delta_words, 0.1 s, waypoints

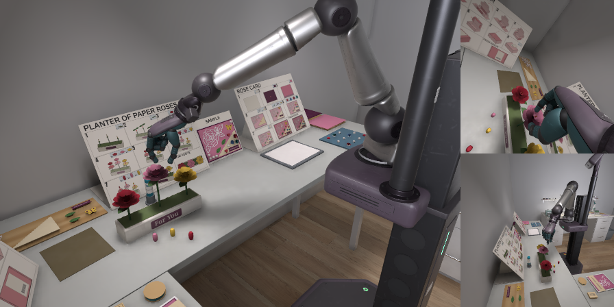R -196 414 817, -9 100 2, -100 -9 -2, 13, tips 16 27 124, 15 66 125, 6 44 72, -10 41 64, -21 39 58. Base. Camera 645, -1 44 90, 100 2 0

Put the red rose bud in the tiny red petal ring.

R right 13 down 9 near 12 ccw 8 tipright 1 open 1t500500500i500500500m500500500r500500500l500500500 B500499500
